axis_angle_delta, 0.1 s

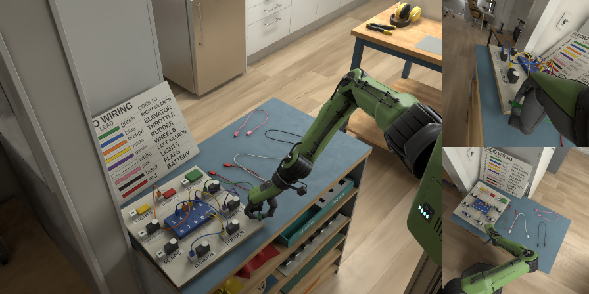R 344 -395 901, 12 14 -98, 98 -20 9, 2, tips 17 34 106, 19 58 108, 7 44 65, -10 42 58. Base. Camera 638 396 1941, -17 -73 -66, -96 26 -4

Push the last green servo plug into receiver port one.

position: 0.2 0.0 -0.7; rotation: 0.14 -0.93 -0.34 1.6; gripper: 0.0; thumb: 0.0 0.3 -0.1; index: 0.1 -0.4 -0.2; middle: 0.0 0.0 0.0; ring: 0.0 0.0 0.0
base: 0.0 0.0 0.0
